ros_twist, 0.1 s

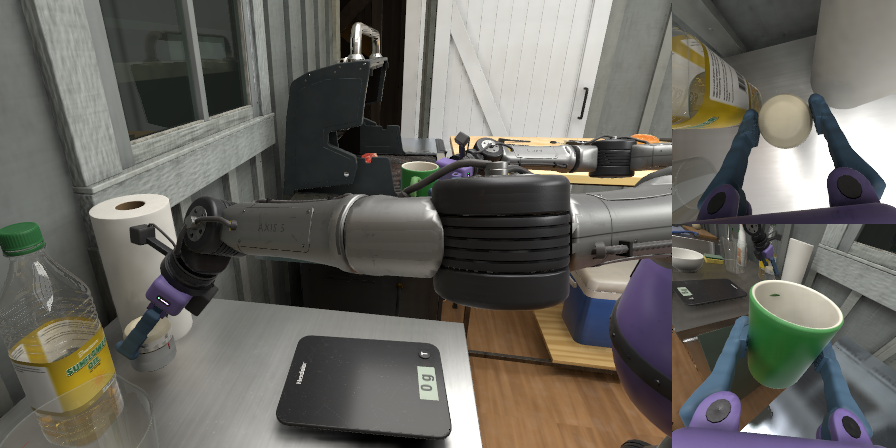R 541 217 160, 3 98 -20, 100 -3 0, 77. L 480 804 84, 42 49 -77, 75 -66 -1, 60. Camera -59 832 436, 77 -51 -39, -56 -83 -2

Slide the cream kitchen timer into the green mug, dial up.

right_twist: {linear: {x: 0.011, y: -0.017, z: 0.009}, angular: {x: -0.38, y: -0.27, z: 0.00}}
right_gripper: {position: 0.067}
left_twist: {linear: {x: -0.058, y: -0.187, z: 0.102}, angular: {x: -0.13, y: -0.27, z: -0.10}}
left_gripper: {position: 0.051}
